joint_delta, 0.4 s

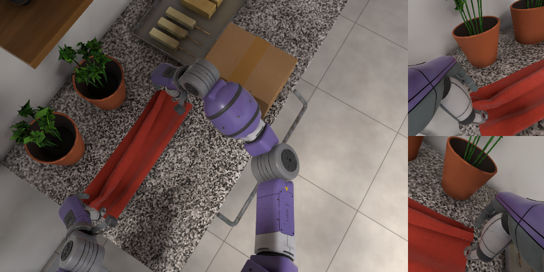R joints 88 64 -20 76 66 -82 -1, 581 -501 58, 3 3 -100, 100 -5 3, 26, tips 15 18 124, 15 75 125, 6 43 74, -10 40 66. L joints 133 11 -91 93 63 -68 90, 563 -141 59, 0 -31 -95, -100 8 -2, 26, tips 15 -19 125, 15 -75 126, 6 -43 74, -10 -40 66. Torso joints 314. Camera 264 -212 1023, 15 -24 -96, -84 -54 0

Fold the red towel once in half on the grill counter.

R241597626630559735530498t500501500i500499500m500500500r500500499 L510490438605310445670499t500499500i500501500m500500500r500500500
